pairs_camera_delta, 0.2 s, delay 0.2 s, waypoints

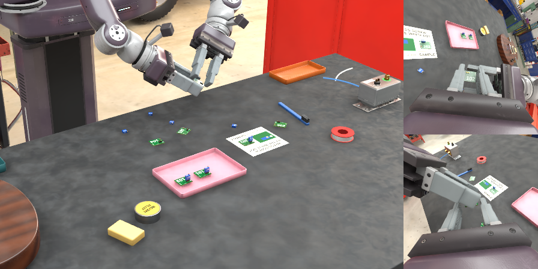R -17 -118 1504, 83 44 35, 11 49 -87, 44. L 2 -135 1491, -26 86 -44, -82 -44 -37, 29. Camera 1585, 2 -88 -48

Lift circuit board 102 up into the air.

R: position x=+2 y=-1 z=+0 rotation rx=+0.1 ry=+0.3 rz=+0.1 | L: position x=+0 y=+0 z=+0 grip=-10
